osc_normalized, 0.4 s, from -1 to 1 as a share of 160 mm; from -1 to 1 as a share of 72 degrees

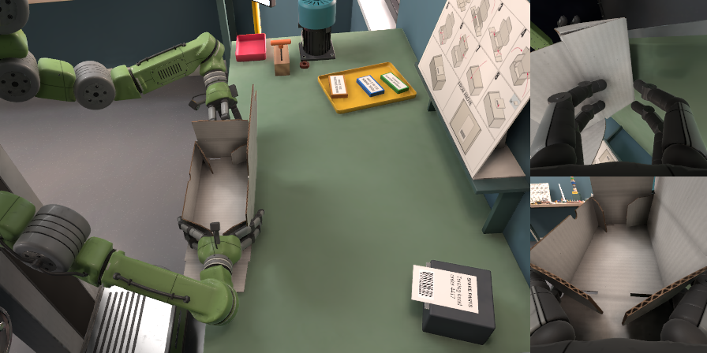R 496 -43 846, -3 97 -24, 100 3 0, 126, tips 17 -96 131, 18 91 135, -18 83 140, -18 -91 135. L 514 178 909, 23 -77 -60, 26 64 -72, 37, tips 18 28 147, 18 -25 144, -18 -28 146, -18 28 147. Base. Camera 653 -667 1633, -5 69 -72, 100 -1 -8

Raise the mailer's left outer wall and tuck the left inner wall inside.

[0.000, 0.000, 0.000, 0.000, 0.000, 0.000, -1.00, 0.000, 0.000, 0.000, 0.000, 0.000, 0.000, 0.000, 0.000, 0.000, 0.000, 0.000, 0.000, 0.000, 0.000, 0.000, 0.000, 0.000, 0.000, -0.17, 0.000, 0.000, 0.000, 0.000, 0.000, 0.000, 0.000, 0.000, 0.000, 0.000, 0.000, 0.000, 0.000, 0.000, 0.000]
